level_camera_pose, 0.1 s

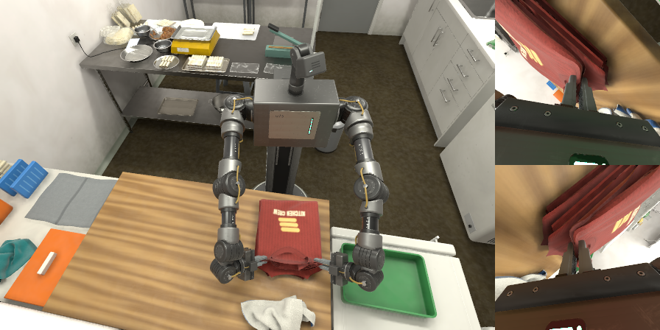R 33 1076 327, 73 60 34, 5 -54 84, 6. L 252 1075 314, -68 60 42, -5 54 -84, 7. Base. Camera 1143, -2 79 61, 100 3 0
R508769332573560534505446584006 L563769329432560542495554416007 B500500500

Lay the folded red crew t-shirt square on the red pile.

R508769331573560534505447585015 L563769328432560542495553415035
